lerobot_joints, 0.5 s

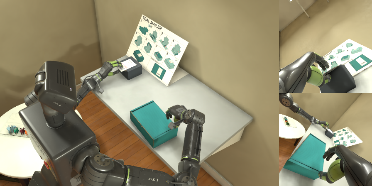R joints 61 38 -56 85 97 -63 -43, 535 -94 940, 6 21 -98, 23 95 21, 42, tips 15 19 124, 23 75 125, 6 75 125, -10 40 66, -21 39 59. L joints 22 22 21 51 -40 45 54, 627 464 878, 95 -8 -32, -31 3 -95, 19, tips 15 -30 125, 23 -63 126, 6 -64 126, -10 -40 66, -22 -39 59. Torso joints 415. Base. Camera -168 -710 2047, 45 55 -70, 77 -64 -1
{"right_j1.pos": 60.9, "right_j2.pos": 37.8, "right_j3.pos": -56.0, "right_j4.pos": 85.3, "right_j5.pos": 97.1, "right_j6.pos": -63.2, "right_j7.pos": -42.6, "right_grip.pos": 43, "right_thumb_x.pos": 15.1, "right_thumb_y.pos": 18.6, "right_thumb_z.pos": 124.5, "right_index_x.pos": 23.5, "right_index_y.pos": 75.1, "right_index_z.pos": 125.4, "right_middle_x.pos": 6.2, "right_middle_y.pos": 75.3, "right_middle_z.pos": 125.3, "right_ring_x.pos": -9.9, "right_ring_y.pos": 40.2, "right_ring_z.pos": 66.1, "right_little_x.pos": -21.5, "right_little_y.pos": 39.2, "right_little_z.pos": 59.5, "left_j1.pos": 22.0, "left_j2.pos": 22.4, "left_j3.pos": 21.5, "left_j4.pos": 51.1, "left_j5.pos": -39.5, "left_j6.pos": 44.9, "left_j7.pos": 53.6, "left_grip.pos": 19, "left_thumb_x.pos": 15.0, "left_thumb_y.pos": -30.0, "left_thumb_z.pos": 124.5, "left_index_x.pos": 23.4, "left_index_y.pos": -63.3, "left_index_z.pos": 125.7, "left_middle_x.pos": 6.5, "left_middle_y.pos": -63.9, "left_middle_z.pos": 125.6, "left_ring_x.pos": -10.0, "left_ring_y.pos": -40.4, "left_ring_z.pos": 65.8, "left_little_x.pos": -21.7, "left_little_y.pos": -39.4, "left_little_z.pos": 59.4, "t1.pos": 415.1, "forward.pos": 0.0, "left.pos": 0.0, "turn_left.pos": 0.0}

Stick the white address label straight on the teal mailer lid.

{"right_j1.pos": 60.9, "right_j2.pos": 37.8, "right_j3.pos": -56.0, "right_j4.pos": 85.3, "right_j5.pos": 97.1, "right_j6.pos": -63.2, "right_j7.pos": -42.6, "right_grip.pos": 43, "right_thumb_x.pos": 15.3, "right_thumb_y.pos": 18.4, "right_thumb_z.pos": 124.5, "right_index_x.pos": 23.2, "right_index_y.pos": 75.5, "right_index_z.pos": 125.1, "right_middle_x.pos": 6.2, "right_middle_y.pos": 74.6, "right_middle_z.pos": 125.3, "right_ring_x.pos": -10.3, "right_ring_y.pos": 40.2, "right_ring_z.pos": 66.2, "right_little_x.pos": -21.5, "right_little_y.pos": 38.9, "right_little_z.pos": 59.2, "left_j1.pos": 22.0, "left_j2.pos": 22.4, "left_j3.pos": 21.5, "left_j4.pos": 51.0, "left_j5.pos": -39.5, "left_j6.pos": 44.9, "left_j7.pos": 53.6, "left_grip.pos": 0, "left_thumb_x.pos": 15.1, "left_thumb_y.pos": -38.8, "left_thumb_z.pos": 124.5, "left_index_x.pos": 23.5, "left_index_y.pos": -51.2, "left_index_z.pos": 125.8, "left_middle_x.pos": 6.5, "left_middle_y.pos": -52.3, "left_middle_z.pos": 125.7, "left_ring_x.pos": -10.0, "left_ring_y.pos": -40.4, "left_ring_z.pos": 65.9, "left_little_x.pos": -21.5, "left_little_y.pos": -39.4, "left_little_z.pos": 59.5, "t1.pos": 415.1, "forward.pos": 0.0, "left.pos": 0.1, "turn_left.pos": 0.0}
